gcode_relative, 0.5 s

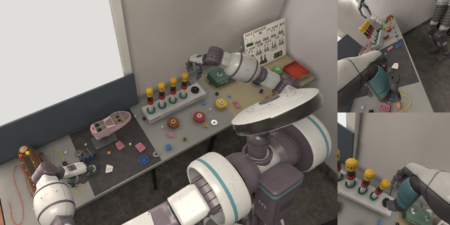R 736 -213 311, 3 0 -100, 100 -1 3, 58, tips 21 19 153, 34 97 155, 9 97 154. L 530 614 124, 0 1 -100, -22 97 1, 26, tips 25 -27 133, 25 -89 135, 9 -56 79. Base. Camera -110 476 1403, 50 -30 -81, -51 -86 1

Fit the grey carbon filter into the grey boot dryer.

T1 G91 G1 X-94.0 Y-57.7 Z-42.7 A-0.1 B0.5 C-2.0 S58.1
T2 G91 G1 X14.1 Y-115.0 Z29.0 A0.3 B0.3 C9.2 S10.7
